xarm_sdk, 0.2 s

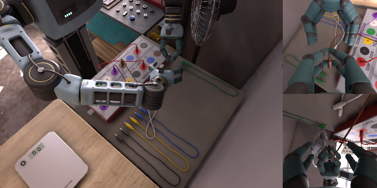R 515 70 140, -30 81 -50, -89 -42 -15, 85, tips 19 -50 131, 19 50 131, -19 50 131, -19 -50 131. L 493 118 145, 36 -49 -79, -89 -43 -15, 0, tips 18 3 132, 19 -7 132, -19 -12 131, -19 11 131. Base. Camera 745 -328 751, -34 35 -87, 77 64 -4
right.set_servo_cartesian([514.5, 69.9, 140.4, -163.2, 58.2, -50.2])
right.set_gripper_position(643)
right.move_thumb(18.6, -50.5, 131.4)
right.move_index(18.6, 50.3, 130.8)
right.move_middle(-18.6, 50.2, 131.1)
right.move_ring(-18.6, -50.3, 130.9)
left.set_servo_cartesian([493.2, 117.9, 144.6, -169.4, -36.2, -70.8])
left.set_gripper_position(0)
left.move_thumb(18.5, 2.9, 131.7)
left.move_index(18.6, -7.4, 132.3)
left.move_middle(-18.6, -12.2, 130.9)
left.move_ring(-18.6, 11.4, 130.6)
base.move(0.0, 0.0, 0.0)

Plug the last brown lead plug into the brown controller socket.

right.set_servo_cartesian([507.1, 93.6, 134.7, -163.2, 58.2, -50.2])
right.set_gripper_position(479)
right.move_thumb(18.6, -39.5, 131.3)
right.move_index(18.6, 39.3, 130.8)
right.move_middle(-18.6, 39.2, 131.1)
right.move_ring(-18.6, -39.3, 131.0)
left.set_servo_cartesian([493.0, 117.7, 144.6, -169.4, -36.2, -70.8])
left.set_gripper_position(4)
left.move_thumb(18.5, -10.1, 124.7)
left.move_index(18.6, 12.2, 121.8)
left.move_middle(-18.6, 4.3, 123.8)
left.move_ring(-18.6, -4.5, 123.7)
base.move(-0.1, 0.0, 0.0)
